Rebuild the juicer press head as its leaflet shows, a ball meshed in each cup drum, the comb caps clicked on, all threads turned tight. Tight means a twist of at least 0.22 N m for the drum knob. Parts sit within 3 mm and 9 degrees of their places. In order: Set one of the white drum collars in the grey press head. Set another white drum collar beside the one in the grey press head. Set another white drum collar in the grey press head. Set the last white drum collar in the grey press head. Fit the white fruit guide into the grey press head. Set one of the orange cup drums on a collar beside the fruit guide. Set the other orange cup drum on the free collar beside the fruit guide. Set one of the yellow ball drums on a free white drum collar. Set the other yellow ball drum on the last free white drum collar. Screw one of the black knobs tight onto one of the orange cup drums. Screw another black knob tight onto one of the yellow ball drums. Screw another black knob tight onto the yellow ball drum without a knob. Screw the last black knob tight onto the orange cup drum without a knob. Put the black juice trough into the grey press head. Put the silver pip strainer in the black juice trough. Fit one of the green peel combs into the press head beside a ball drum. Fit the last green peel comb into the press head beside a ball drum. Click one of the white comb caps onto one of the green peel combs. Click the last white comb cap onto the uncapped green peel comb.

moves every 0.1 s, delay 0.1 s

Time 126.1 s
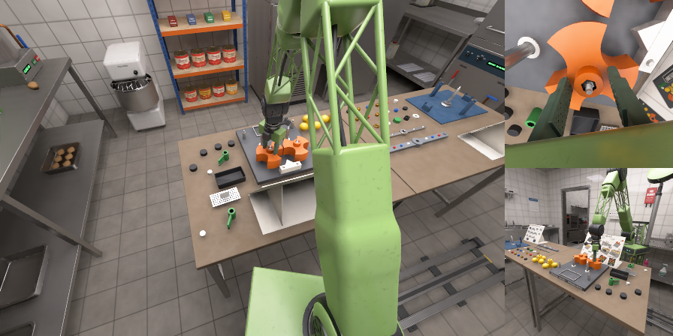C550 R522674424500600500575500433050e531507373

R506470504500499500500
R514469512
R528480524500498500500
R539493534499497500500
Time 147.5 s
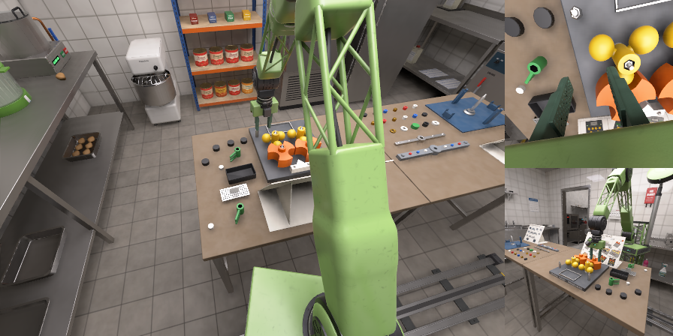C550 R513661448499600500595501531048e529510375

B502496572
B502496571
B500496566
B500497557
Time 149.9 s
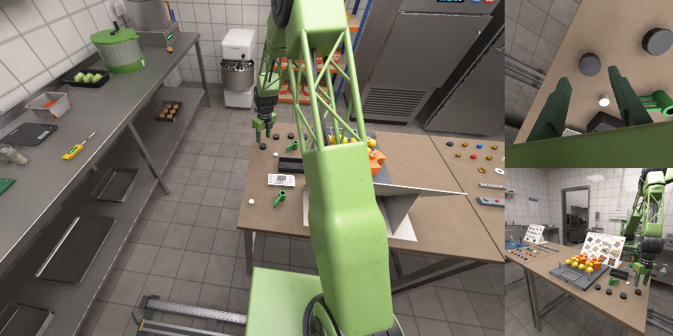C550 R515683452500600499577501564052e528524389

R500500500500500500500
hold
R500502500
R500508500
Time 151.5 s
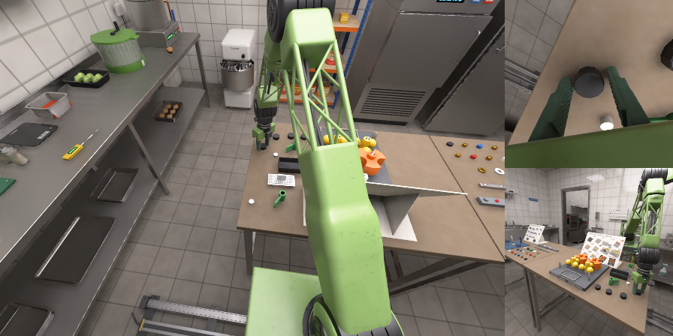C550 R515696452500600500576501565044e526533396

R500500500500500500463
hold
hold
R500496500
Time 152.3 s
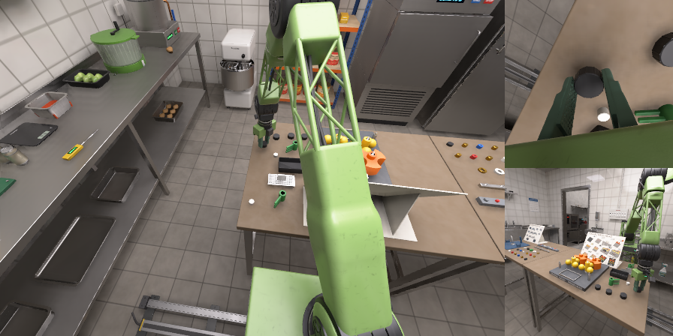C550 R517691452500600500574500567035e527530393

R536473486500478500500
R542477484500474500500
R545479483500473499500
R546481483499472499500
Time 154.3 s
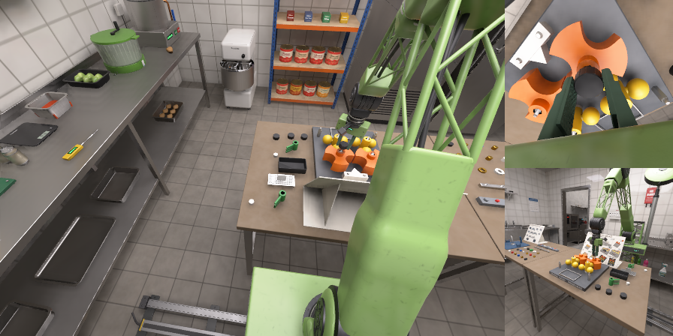C550 R601664419500600500418500557035e584501363

hold
R500500500
R500501500500499500500
R500503500500496500500
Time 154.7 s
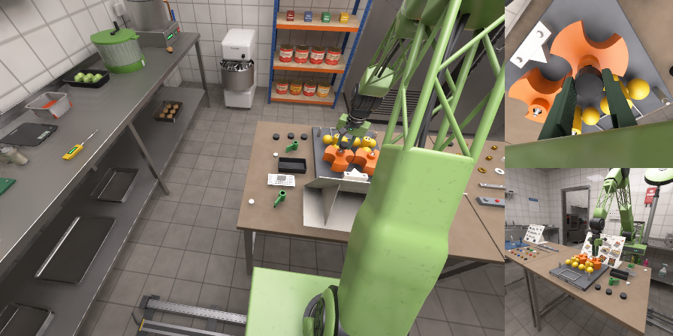C550 R601664420500600500417500556035e584501363

R500506500500494500500
R500508499500494500500
R499509499500495500500
R499510500
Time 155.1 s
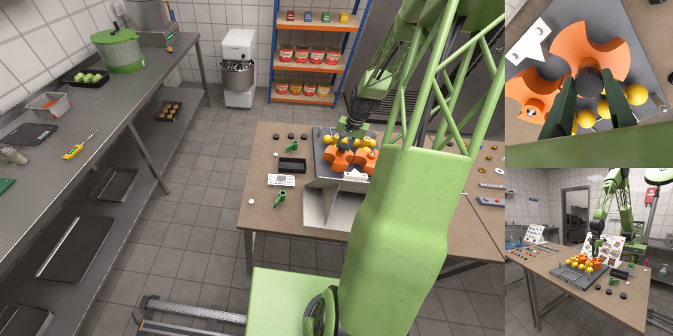C550 R601666419500600500413500550035e584502365

R500508500
hold
hold
R500501500500517500500
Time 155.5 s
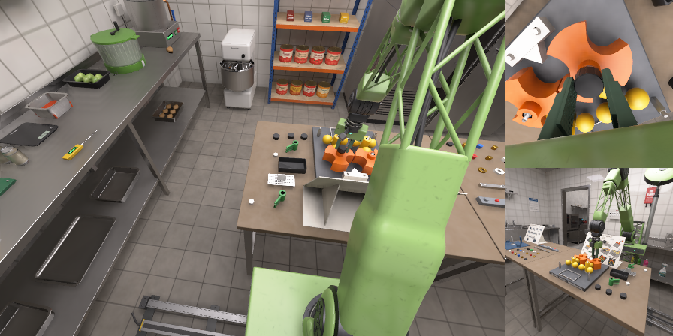C550 R601669419500600500412500548035e585504367

R500501500500535500500
R500501500501542500500
R500501500501542500500
R500501500500542500500
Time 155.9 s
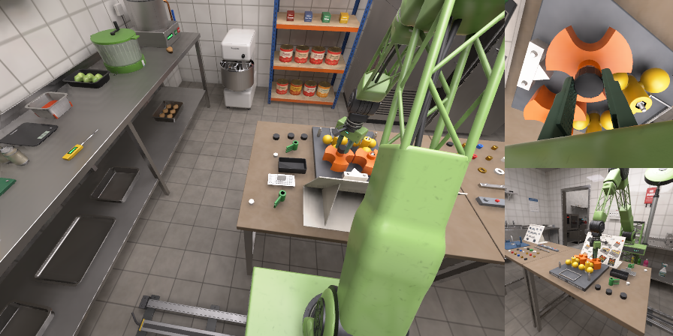C550 R601669419500600500438500578035e585504366

R500501500500542500500
R500501500500542500500
R500501500500543500500
R500501500500543500500
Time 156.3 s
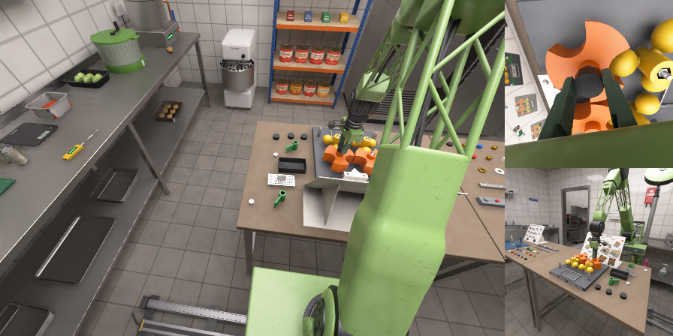C550 R600669420500600500502500600035e585504367

R500501501500542500500
R500501501500542500500
R500501501500542500500
R500501501500542500500
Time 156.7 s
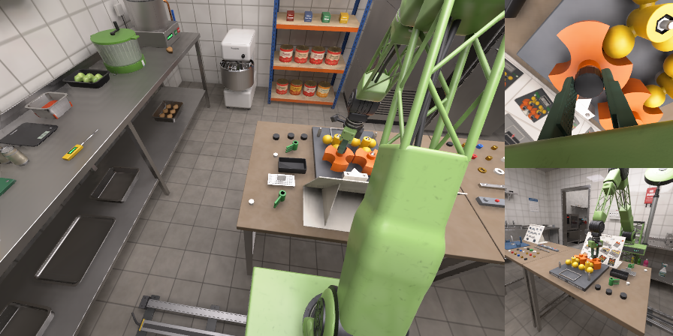C550 R600669420500600499560500580035e585504367

R500501501500543499500
R500501501500543499500
R500502501500542500500
R500502501501542500500
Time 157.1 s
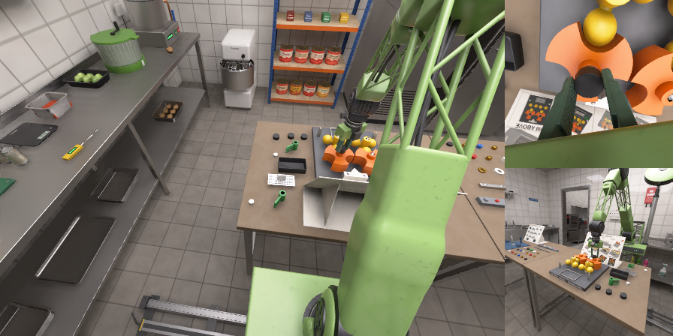C550 R600669420500600499593500538035e585504367

R500502501500542499500
R500502501500542500500
R500502501500543500500
R500502501500543499500
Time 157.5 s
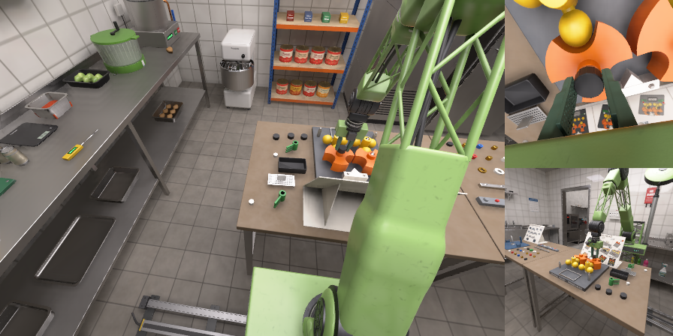C550 R601669420500600499595500470035e585504367

R500502501500542500500
R500502501500542500500
R500502501500542499500
R500502501500542500500
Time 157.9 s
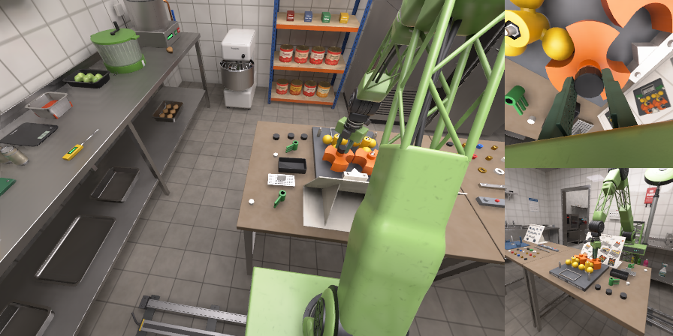C550 R601669420499600500560500420035e585504367

R500502501500542500500
R500502500500543500500
R500502500500543500500
R500502500500542500500
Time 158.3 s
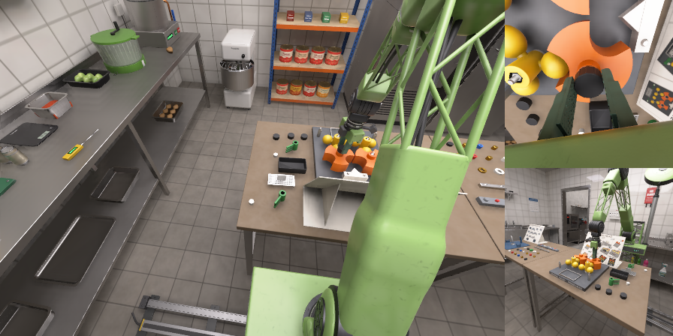C550 R601669420499600500503500400035e585504367

R500502500500542500500
R500502500500542500500
R500502500500542500500
R500502500500542500500
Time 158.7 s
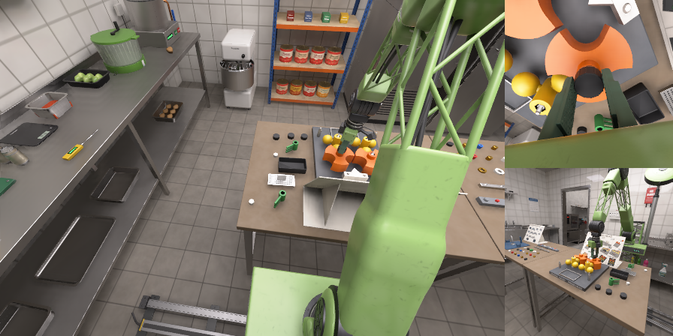C550 R601669420500600500445500417035e585504367

R500502500500542500500
R500502500500543500500
R500502500500543500500
R500502500500542500500
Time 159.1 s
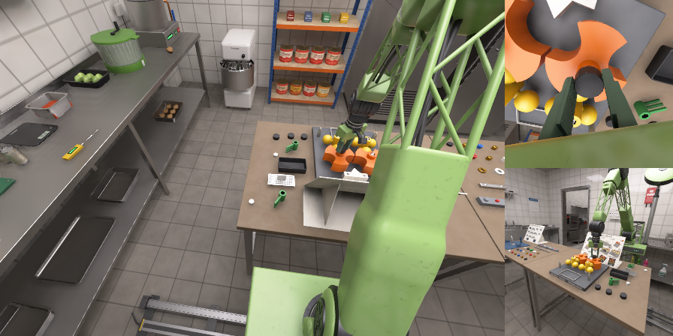C550 R601669420500600501407500464035e585504367

R500502500500537500500
R500502500500522500500
hold
hold
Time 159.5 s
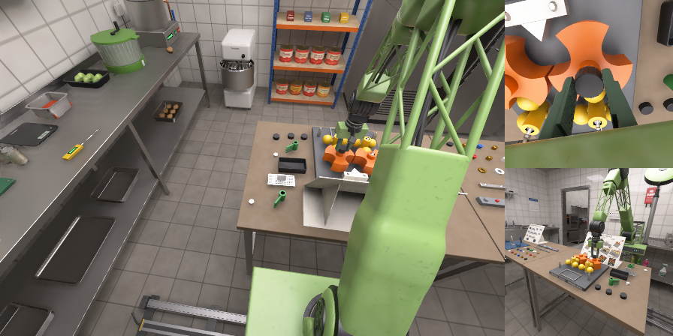C550 R601669419500600501400500505035e585504367

R500500500
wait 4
R500500500500500500512
hold
hold
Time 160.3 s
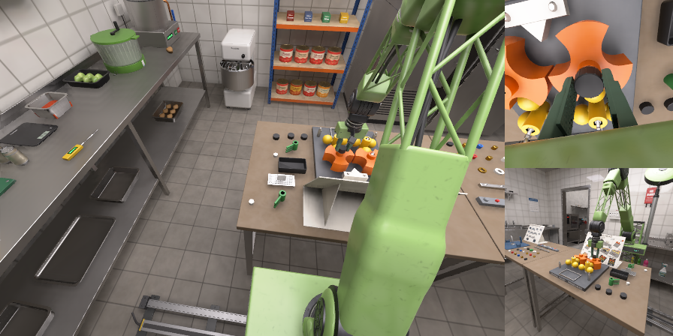C550 R601669419500600501400500505038e585504366

hold
R500500500500491500500
R500501500500475500500
R500501500500464500500
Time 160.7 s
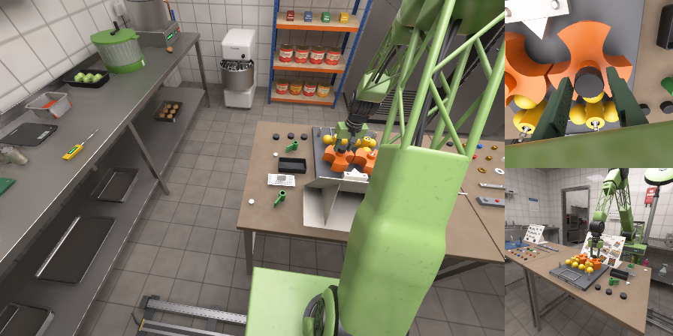C550 R601669419500600501400500501047e585504366

R500501500500460500500
R500501500500459500500
R500501500500459500500
R500500500500459500500
